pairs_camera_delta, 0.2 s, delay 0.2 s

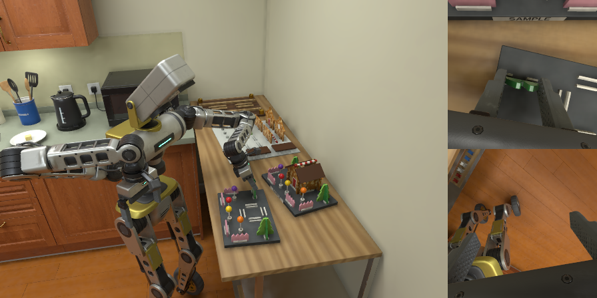R -231 178 917, 3 86 51, -49 46 -74, 110. L 130 152 1376, 46 74 48, 10 50 -86, 39. Base. Camera 914, -3 -86 -51

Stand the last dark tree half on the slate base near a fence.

R: position x=+0 y=+0 z=+0 | L: position x=+0 y=+1 z=+1 grip=+14 | base forward=+0 left=+0 turn_left=+0.0
